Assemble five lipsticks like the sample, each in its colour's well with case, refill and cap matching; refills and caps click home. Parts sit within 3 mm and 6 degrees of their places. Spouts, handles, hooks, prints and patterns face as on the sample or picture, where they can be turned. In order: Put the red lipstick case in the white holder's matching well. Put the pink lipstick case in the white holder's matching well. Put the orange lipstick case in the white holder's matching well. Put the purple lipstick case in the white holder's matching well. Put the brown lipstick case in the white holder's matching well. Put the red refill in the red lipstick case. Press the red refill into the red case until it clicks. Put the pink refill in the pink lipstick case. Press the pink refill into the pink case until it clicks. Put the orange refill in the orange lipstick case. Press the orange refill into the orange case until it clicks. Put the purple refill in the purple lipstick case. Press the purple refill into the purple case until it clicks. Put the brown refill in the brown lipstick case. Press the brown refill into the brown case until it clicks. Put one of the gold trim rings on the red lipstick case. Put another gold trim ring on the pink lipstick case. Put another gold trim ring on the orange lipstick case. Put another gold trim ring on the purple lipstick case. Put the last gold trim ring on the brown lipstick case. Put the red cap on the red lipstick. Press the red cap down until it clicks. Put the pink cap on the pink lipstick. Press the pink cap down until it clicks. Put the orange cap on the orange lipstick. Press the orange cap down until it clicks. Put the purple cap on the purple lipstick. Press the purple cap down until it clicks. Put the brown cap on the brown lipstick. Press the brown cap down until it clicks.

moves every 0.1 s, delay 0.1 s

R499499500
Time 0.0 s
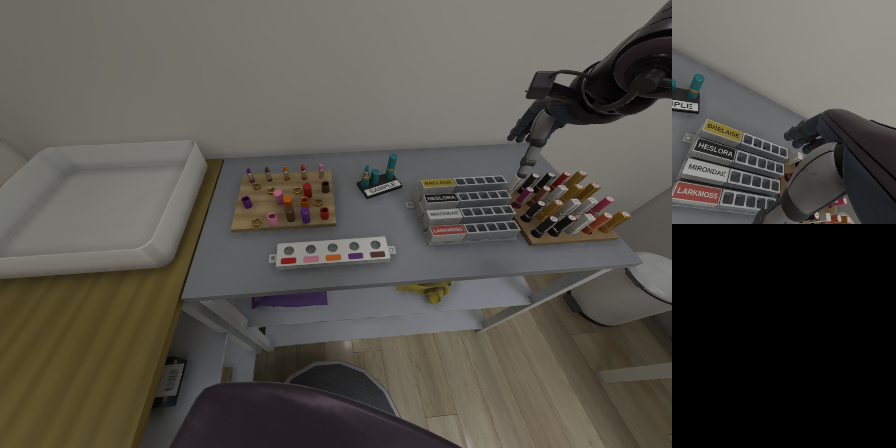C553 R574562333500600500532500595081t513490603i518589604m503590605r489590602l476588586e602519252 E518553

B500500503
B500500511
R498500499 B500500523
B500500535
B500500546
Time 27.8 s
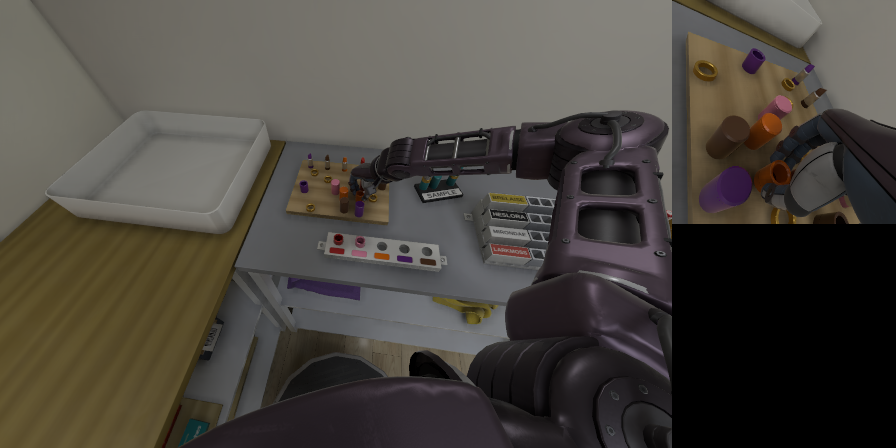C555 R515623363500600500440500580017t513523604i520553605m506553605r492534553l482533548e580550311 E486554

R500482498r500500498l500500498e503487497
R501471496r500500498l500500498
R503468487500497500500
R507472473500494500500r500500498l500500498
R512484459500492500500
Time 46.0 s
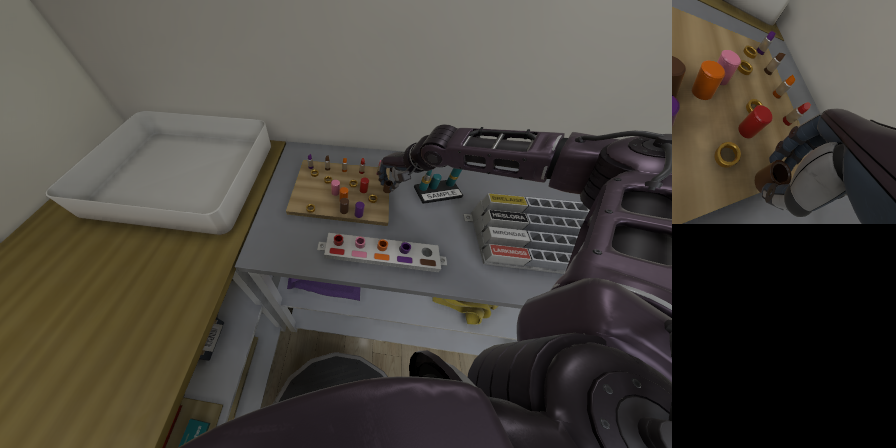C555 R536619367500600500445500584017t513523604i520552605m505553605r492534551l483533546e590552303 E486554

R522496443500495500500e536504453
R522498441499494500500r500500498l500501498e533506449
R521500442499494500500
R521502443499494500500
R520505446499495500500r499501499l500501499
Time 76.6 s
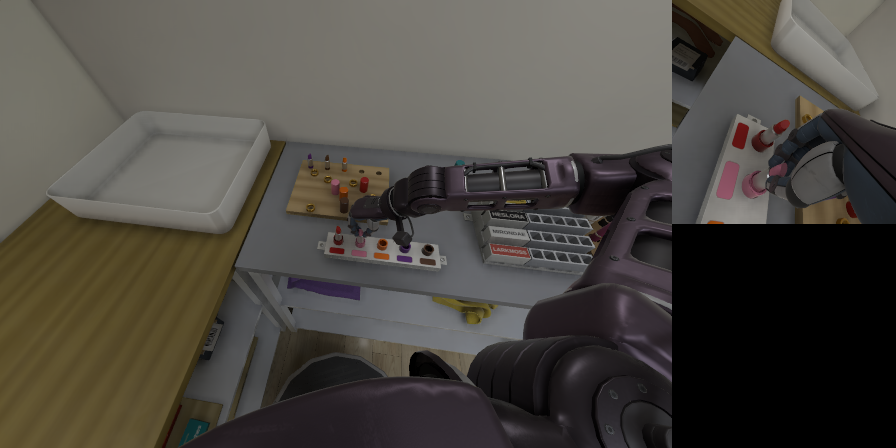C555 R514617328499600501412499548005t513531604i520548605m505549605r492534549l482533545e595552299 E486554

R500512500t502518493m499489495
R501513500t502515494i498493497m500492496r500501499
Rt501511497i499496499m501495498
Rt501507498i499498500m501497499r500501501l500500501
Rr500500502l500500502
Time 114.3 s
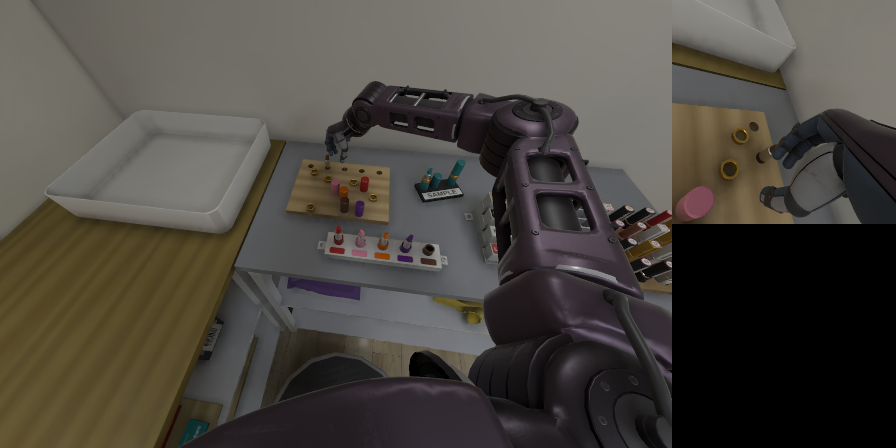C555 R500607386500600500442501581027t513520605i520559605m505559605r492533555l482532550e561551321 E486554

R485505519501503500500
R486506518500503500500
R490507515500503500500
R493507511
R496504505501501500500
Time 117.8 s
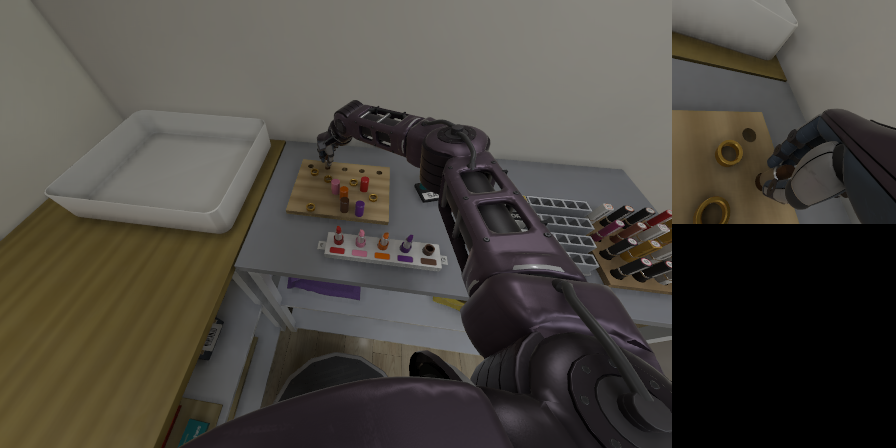C555 R492621397500600500447500585011t513526605i521548606m506552606r492533555l482532550e543562324 E486554

R500498499i499498498m499493498r500500497l501500498
R500493499i499496498l501500498e500493501
R501485498t501513496i499495498m500492497r500500498l501500498
R506474491r500500498
R513468482500498500500r500500498l500500498
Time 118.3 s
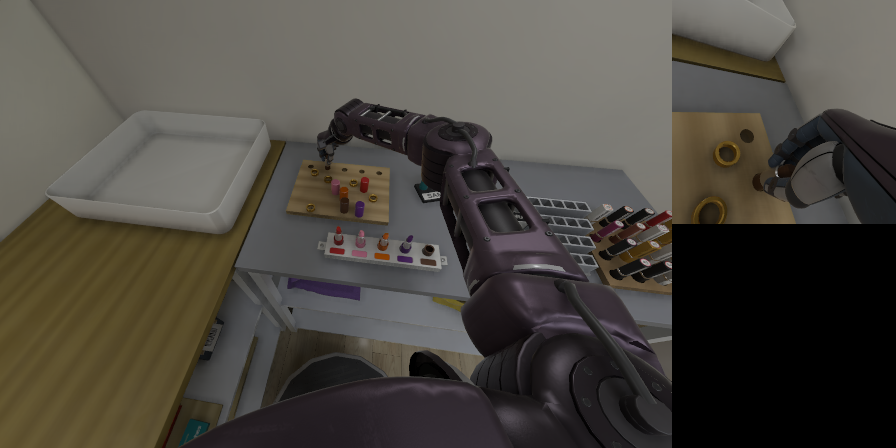C555 R493619396500600500447500585009t513528605i520549605m505551606r492534552l483533547e544560324 E486554

R523470470500497500500t500514496i499494498r500500498l500500498
R531476460500496500500t501515495m500491496r500500498
R535484455500496500500t501516494i499493497m499490495r500500498l500501498e558483479
R536488453499495500500t501517494r500501498
R536493453499495500500
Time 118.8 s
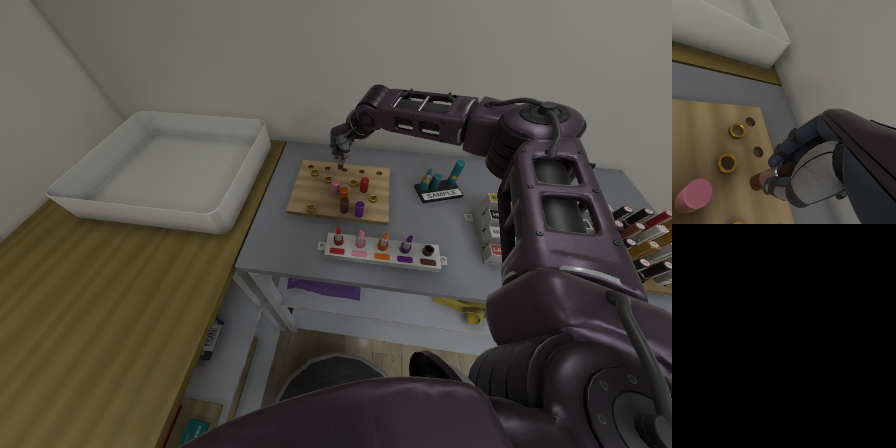C555 R504607382500600501443499582008t513529605i520548605m506551606r492533549l482533545e567551319 E486554

R537496453499495500500l500501499
R538498452499495500500t500517494i498494498r500501499
R537500452499495500500
R536501453499495500500
R537503453499495499500
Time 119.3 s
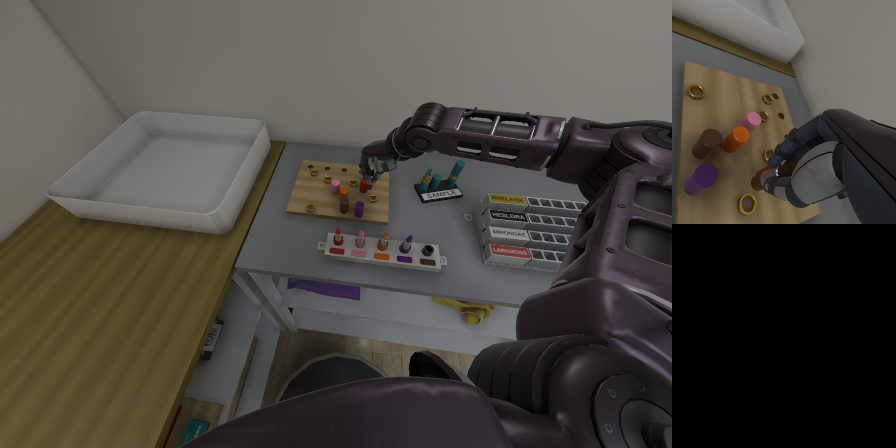C555 R522605359500600501437499577008t513529605i520548605m504550606r492535548l482535543e591550302 E486554

R538504453499495499500t500516494m500490495r499501499
R537506453499496499500
R537507454500496500500
R536508455500495500500
R533510458499495500500e517507443
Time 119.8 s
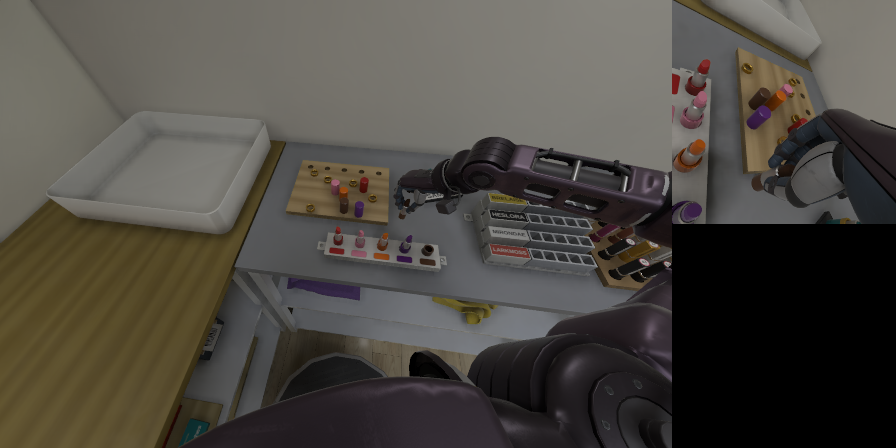C555 R541608337500600501431500573007t513529605i520548605m504550606r491536547l482535543e607553278 E486554

R528511464499496500500e512508449
R519510475t499516495m501489495
R511508486t498514496i499495499m501490496
R504505495499499499500t498511496i499496499m500491496
Rt498512496
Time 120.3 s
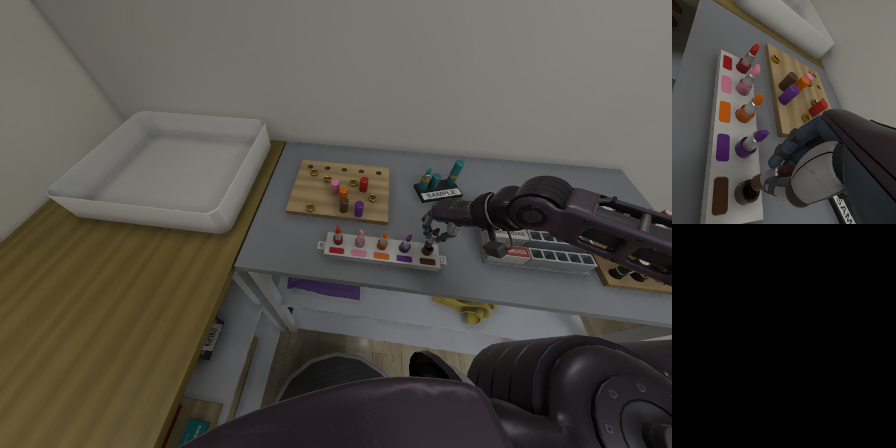C555 R553612322500600501428499569008t513528605i520548605m505550606r491536547l482535543e613556257 E486554

Rt499513496
R499500500m500491496
hold
hold
hold
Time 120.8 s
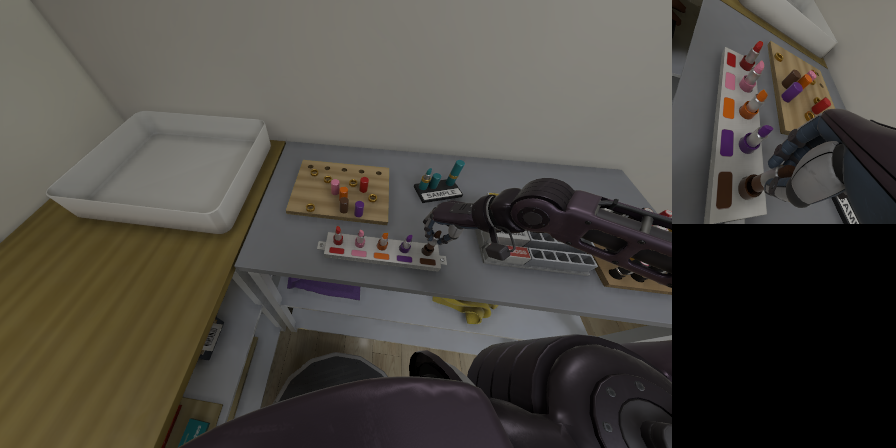C555 R554613321500600500427500568008t512528605i520548605m505550606r491536547l482535543e613556257 E486554

R499501501
hold
hold
hold
Rt500514495m500490495
R498500499502500499500
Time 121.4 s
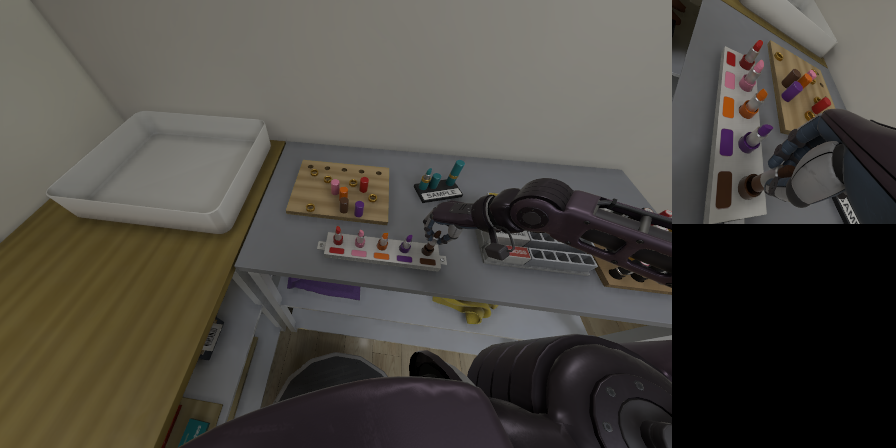C555 R554613321500600500427500568008t512528605i520548605m505550606r491536547l482535543e613556257 E486554

R497501498503500498500
R498503498t500515495
R499505499i499496498
R499506500t501515495
R499507500m499489495
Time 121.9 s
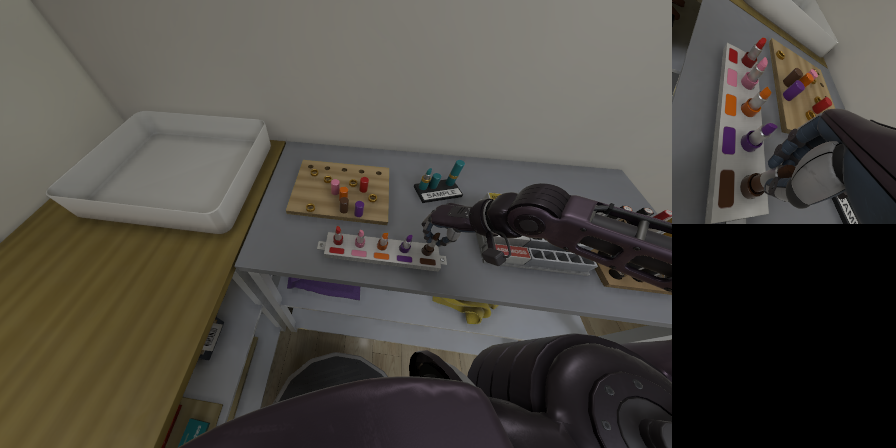C555 R553614321502600502427500568008t512528605i520548605m506550606r491536547l482535543e613556256 E486554

R499507500t501516495
R499506500
R499506500i499495499
R499506500m499489494
R499506500t500517494m499488494
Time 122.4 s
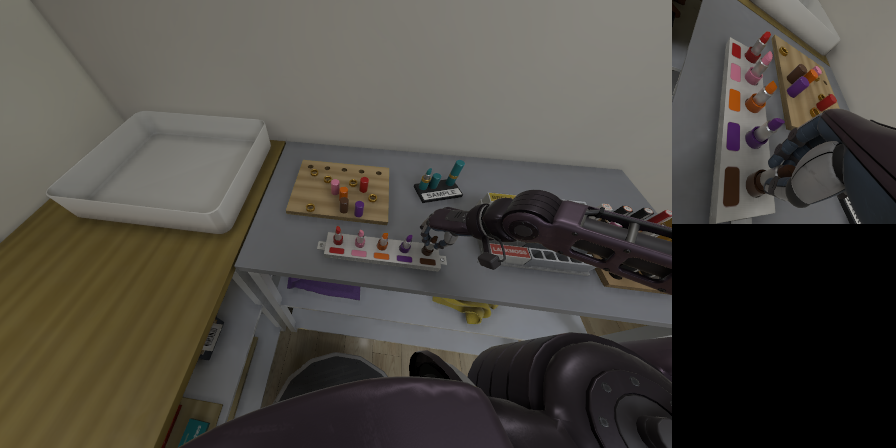C555 R553618321502600502427500568008t513528605i520548605m505550606r491536547l482535543e613556257 E486554

R499505500
hold
hold
Rt500513496i499496498m500491496
Rt500504499i500499500m500497499
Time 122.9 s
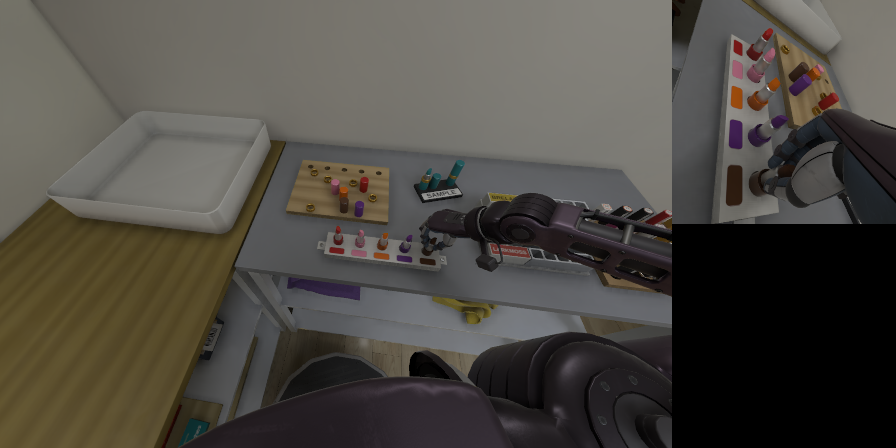C555 R553619321502600503427500568008t513528605i520548605m505550605r491536547l482535543e613556258 E486554

Rt500499500i500501500m500501500
Rt500497500i500503500m500503500
Rt500496500i500505500m500505500
hold
Ri500504500m500501500r500500501l500500501
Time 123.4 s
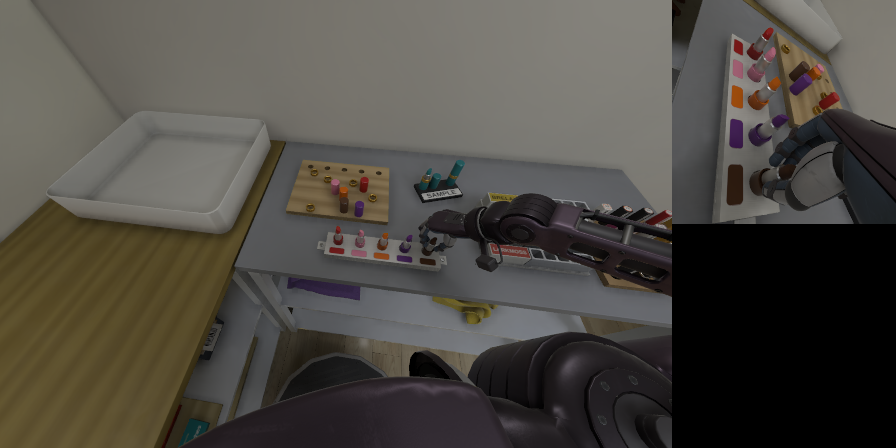C555 R553619321502600502427500568016t512525605i520552605m505554606r491536547l482535543e613556258 E486554

Ri500502500r500499503
R499499500t500500499l500499504
R499496500499500501500t500501499m501499500r500499505l500499503
R499493500498500501500l501498503
R499492500498500501500r500500503l501499503
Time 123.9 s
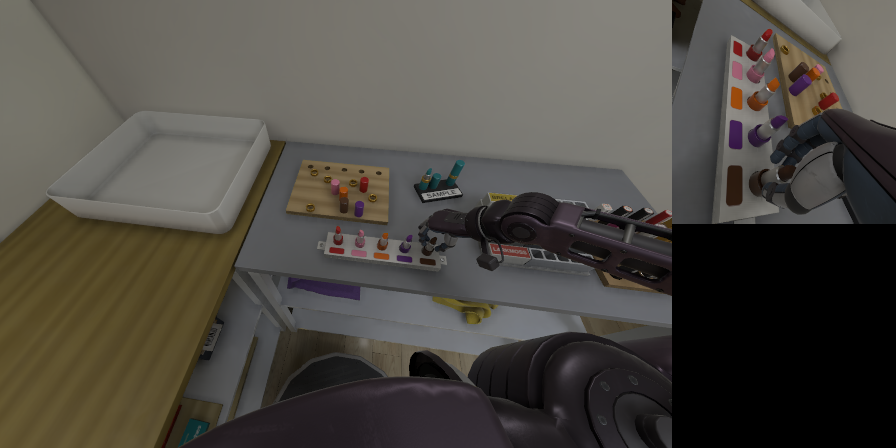C555 R553618321501600502427500568017t513524604i520554605m505554605r491534551l481534547e613556258 E486554

R499493500
R499495500r500500502
Rl500500501
Rl500500501
hold
Rr500499501
R499500501t500504500i500495500m500494500
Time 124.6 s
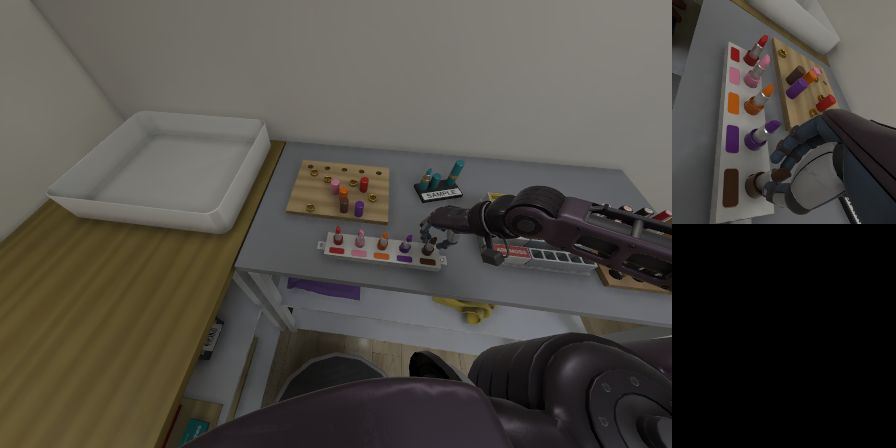C555 R553616321500600500427500568017t513525604i520554605m506554605r491534555l482533550e613555257 E486554

R500500502
Ri500494500m500494500
Rt500504501i500494500m500498500
Rt500499500i500494500m500499499
Ri500494500
